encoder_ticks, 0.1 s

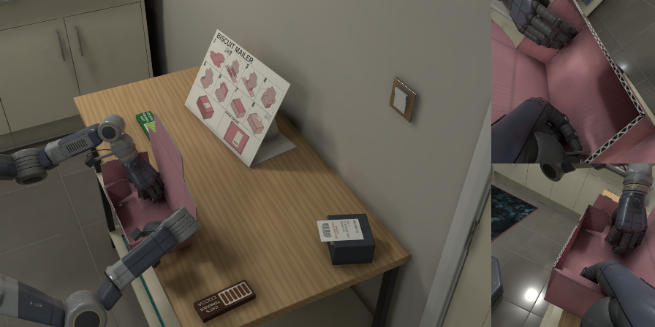R joints 17 63 -31 54 71 -109 -59, 540 -123 852, -23 1 -97, 3 100 0, 52, tips 15 13 124, 21 80 125, 4 80 125, -12 80 121, -27 83 109. L joints 19 60 -41 68 56 -89 -55, 604 118 837, 17 18 -97, -23 96 14, 11, tips 15 -30 126, 20 -41 113, 4 -71 124, -12 -73 122, -28 -74 109. Torso joints 460. Base. Camera 299 -1198 2092, 33 68 -65, 90 -44 0
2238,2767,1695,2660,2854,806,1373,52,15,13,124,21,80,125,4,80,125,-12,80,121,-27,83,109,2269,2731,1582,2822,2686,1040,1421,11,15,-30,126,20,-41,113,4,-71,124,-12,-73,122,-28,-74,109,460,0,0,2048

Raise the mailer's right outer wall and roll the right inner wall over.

2241,2753,1692,2651,2846,816,1361,52,15,14,124,21,80,125,4,80,125,-12,81,121,-27,83,109,2269,2731,1581,2818,2684,1042,1420,0,18,-37,124,20,-35,109,4,-72,124,-12,-73,122,-28,-74,109,460,0,0,2048
